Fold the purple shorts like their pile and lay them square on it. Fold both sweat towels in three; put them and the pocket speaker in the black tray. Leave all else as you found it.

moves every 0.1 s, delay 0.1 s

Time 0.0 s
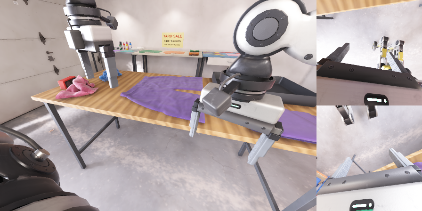C531 R532552299500600500420500560110e588507254 L457528334500600500580500440110e403485288 E537531

hold
R504499496
R509497490
R515495484
R517494482
R519493480
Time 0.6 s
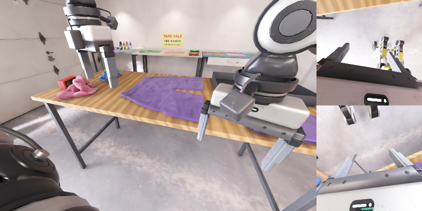C531 R536551294500600500420500560110e591507251 L457528334500600500580500440110e403485288 E537531

R521492477
R524492475
R525492474
R527491472
R528490470
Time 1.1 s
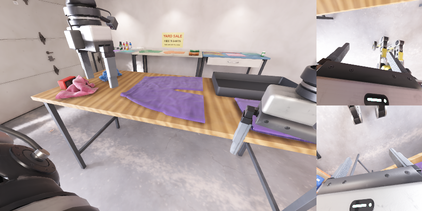C531 R548547281500600500420500559110e602508239 L457528334500600500580500440110e403485288 E537531

R529490469e517494458
R530490469e514491454
R530489468e513498456
R530490467e512504457
R531490468e508501453
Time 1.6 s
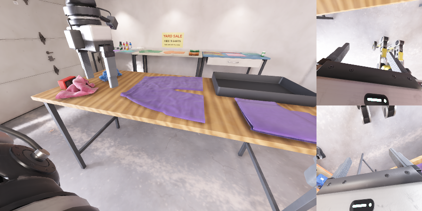C531 R564541265500600500420499559110e611507217 L457528334500600500580500440110e403485288 E537531

R531490468e505503454
R530490468e503508460
R529490469e502511462
R528490471e498507462
R527491472e496506464
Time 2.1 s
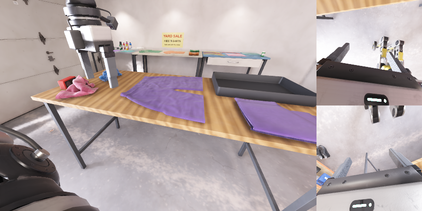C531 R580536248500600500420499559110e614510193 L457528334500600500580500440110e403485288 E537531

R525491473e493503465
R523492475e489497465
R521492477e486493466
R520493479e485492470
R518494481e486494475
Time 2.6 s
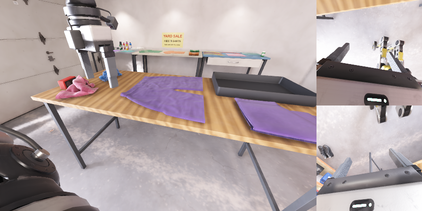C531 R593532234499600500420499559110e610511174 L457528334500600500580500440110e403485288 E537531

R516495485e488495481
R511497491e492496489
R505499496e496497495
hold
hold
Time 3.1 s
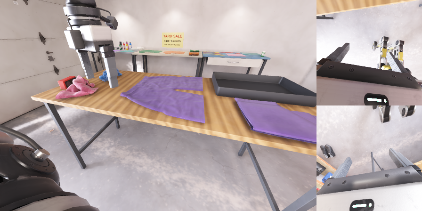C531 R599530229500600500420500559110e605509165 L457528334500600500580500440110e403485288 E537531

hold
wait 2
R500497500 L500497500
R500492500e500492500 L500492500e500492500
R500486500e500486500 L500486500e500485500
R500482500e500481499 L500482500e500481500
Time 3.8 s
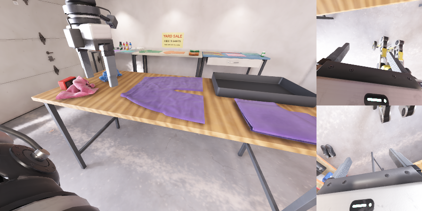C531 R598529229500600500420500559110e605509165 L457527334500600500580500440110e404486288 E537531

R500478500e500479500 L500479500e500480500
R500473500e499476501 L500474500e501477500
R500475500e499476501 L500474500e501477500
R500478500e500478500 L500477500e500478500
R500480500e500479500 L500480500e500479500
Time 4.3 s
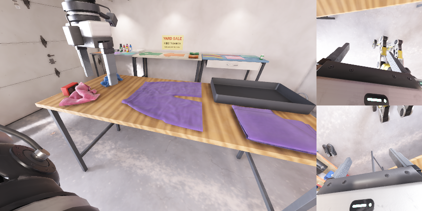C531 R599528229500600500420500560110e604508166 L457526334500600500580500440110e404485288 E537531

R500479500e500479500 L500480500e500479500
R500479500e500479500 L500479500e500479500
R500480500e500479500 L500479500e500479500
R500479500e500479500 L500479500e500479500
R500480500e500480500 L500480500e500479500
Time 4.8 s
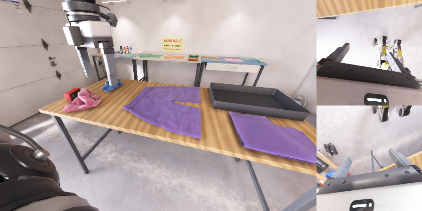C531 R598528229500600500420500560110e604508165 L457526334500600500580500440110e404485288 E537531

R500479500e500479500 L500479500e500479500
R500479500e500479500 L500479500e500479500
R500479500e500479500 L500480500e500479500
R500480500e500480500 L500480500e500479500
R500479500e500479500 L500478500e500479500
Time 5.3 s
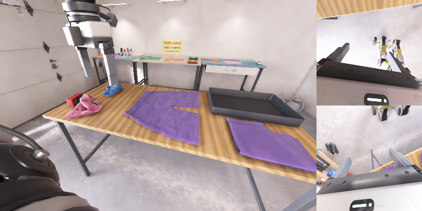C531 R598528229500600500420500559110e604508165 L457526334500600500580500440110e404485287 E537531

R500479500e500479500 L500479500e500479500
R500480500e500480500 L500480500e500479500
R500480500e500480500 L500480501e500480500
R500480500e500480500 L500480500e500480500
R500481500e500480500 L500481500e499480500
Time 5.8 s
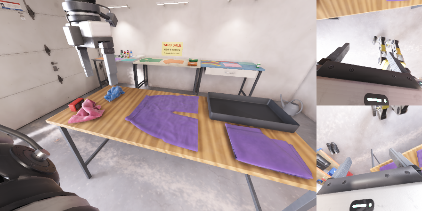C531 R598528229500600500420500560110e604508166 L457526334500600500580500440110e404485287 E537531

R500483500e501482499 L500483500e499481501
R500488500e501485499 L500488500e498484501
R500493500 L500493500e499490500
hold
hold
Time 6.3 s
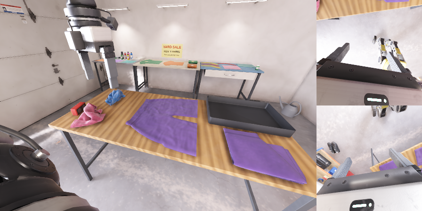C531 R598530229500600500420500560110e605509165 L457528334500600500580500440110e403485288 E537531

E499501
E484506
E455515
E423526
L500500500 E400534
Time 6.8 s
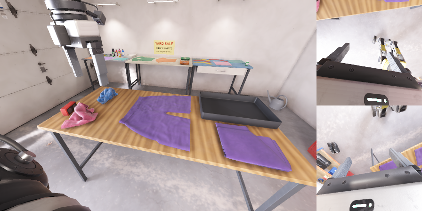C533 R598529239500600500414500551110e611508176 L447527330500600500586500449110e398484278 E531533

E398535
E416529
E448518
hold
hold
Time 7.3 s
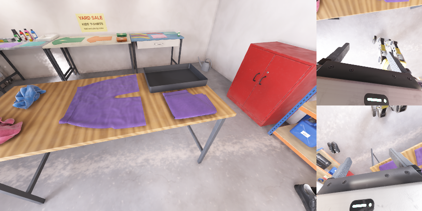C542 R586526282500600500401500510110e623505231 L410524301500600500599500490110e388481233 E506542

hold
hold
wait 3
B500500504
B501500509
B502500515
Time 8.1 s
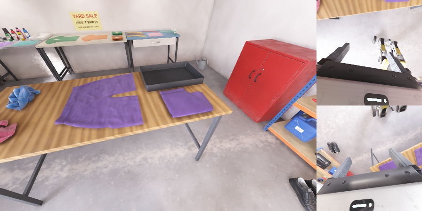C542 R585526284500600500400500508110e623505232 L409524299500600500600500492110e388481232 E505542

B502500521
R500500501 B503500527
B503500532
L499500500 B504500537
B504500543
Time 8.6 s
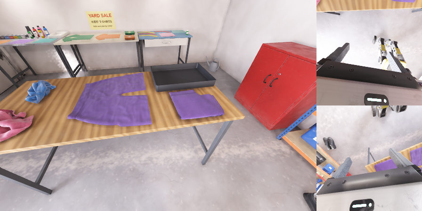C542 R585526284500600500400500508110e624505231 L409524299500600500600500492110e388481233 E505542

R499500500 B505500548
L500500499 B505501553
B506501557
B506500561
B507500565
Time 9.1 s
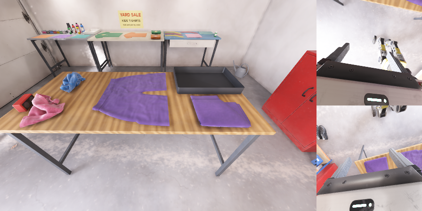C542 R584526284500600500400500508110e624505230 L409524299500600500600500492110e388482233 E505542

B507500569
R500500501 B508501573
L499500500 B508501576
B508501579
B508500581
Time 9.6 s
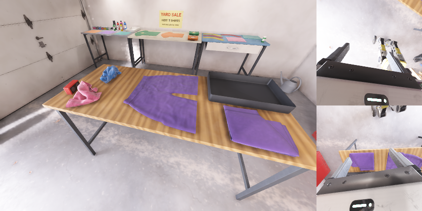C542 R585526284500600500400500508110e624504229 L409524299500600500600500492110e388482234 E505542

B508500583
B508501585
R499500500 B509501586
B509501587
B509500588
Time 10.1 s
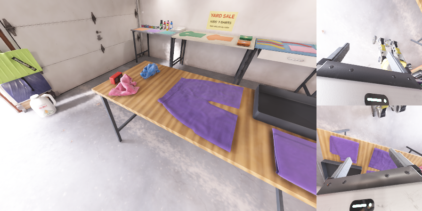C542 R584526284500600500400500508110e624504229 L409524299500600500600500492110e388482234 E505542

B509501588
B509501587
B509501587
B509500586
B508500585
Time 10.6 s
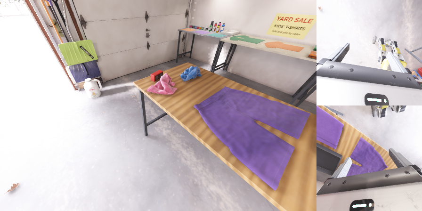C542 R584526284500600500400500508110e624504229 L409524299500600500600500492110e388482234 E505542

B508501583
B508501580
B508501577
B508500575
B507500572
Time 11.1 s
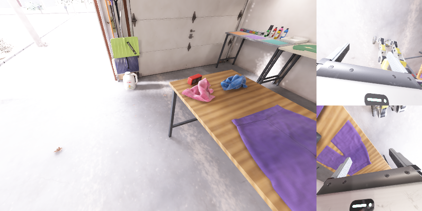C542 R584526284500600500400500508110e623504229 L409524299500600500600500492110e388482233 E505542

B507500569
B507501565
B506501560
R501500500 B505500556
B505500551
